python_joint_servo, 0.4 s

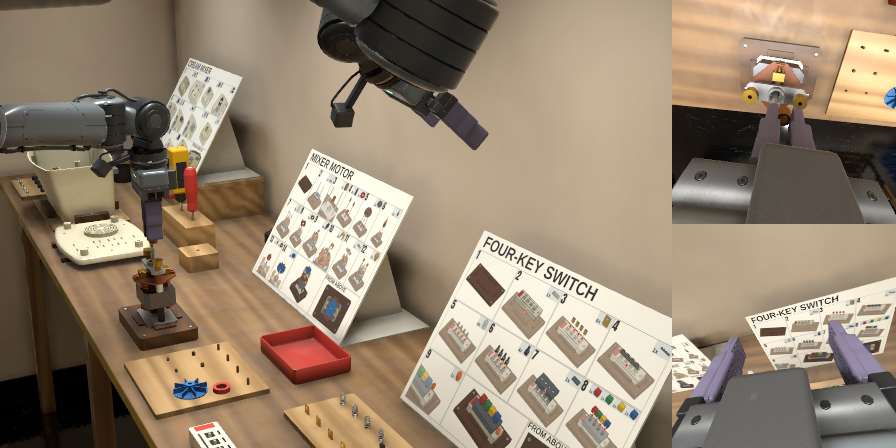R joints 28 62 -46 132 -56 -71 136, 471 -281 476, 74 -16 -65, -28 -95 -9, 94. L joints -8 -2 19 95 -20 -87 -17, 367 338 199, 0 0 -100, -32 -95 0, 14. Torso joints 754. Base. Camera -417 -1061 720, 63 72 -31, 75 -66 0
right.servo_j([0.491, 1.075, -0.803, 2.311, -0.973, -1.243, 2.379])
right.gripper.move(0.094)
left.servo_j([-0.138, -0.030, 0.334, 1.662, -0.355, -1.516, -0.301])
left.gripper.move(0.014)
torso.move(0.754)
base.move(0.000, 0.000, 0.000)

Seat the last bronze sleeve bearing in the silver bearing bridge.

right.servo_j([0.491, 1.074, -0.802, 2.311, -0.974, -1.243, 2.379])
left.servo_j([-0.130, -0.018, 0.341, 1.631, -0.325, -1.489, -0.272])
left.gripper.move(0.007)
